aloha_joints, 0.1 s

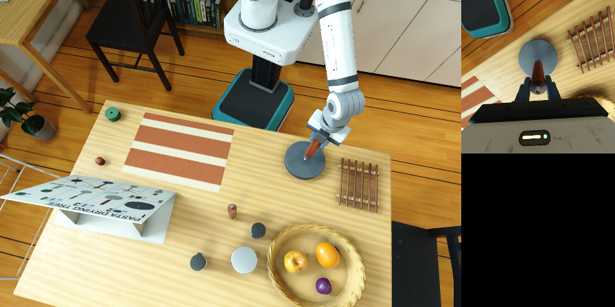R joints -46 41 86 0 53 -126, 479 440 947, 0 -1 -100, 13 99 -1, 30. Torso joints 518. Base. Camera 924 383 1719, -32 -20 -93, -50 87 -2
[-0.811, 0.717, 1.505, -0.003, 0.924, -2.202, 0.27, 0.518, 0.000, 0.000, 0.000]

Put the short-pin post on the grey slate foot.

[-0.811, 0.722, 1.508, -0.003, 0.916, -2.202, 0.00, 0.518, 0.000, 0.000, 0.000]
